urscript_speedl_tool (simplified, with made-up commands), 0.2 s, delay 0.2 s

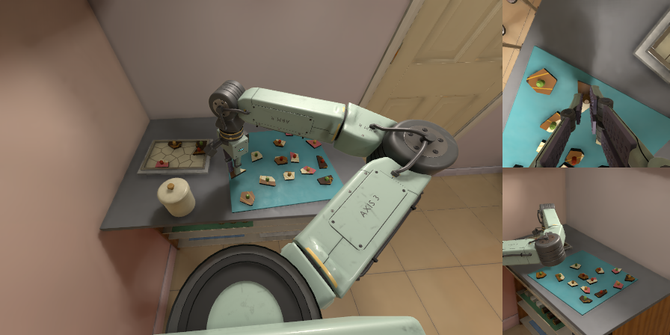R -53 467 383, 0 100 0, -60 0 80, 11. Base. Camera 542, 0 77 64, 100 0 0

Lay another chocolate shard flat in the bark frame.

speedl(in_tool([0.231, 0.179, 0.003, 0.02, -0.01, 1.75]), a=5)
rq_move(237)
set_base([0.000, 0.000, 0.00])
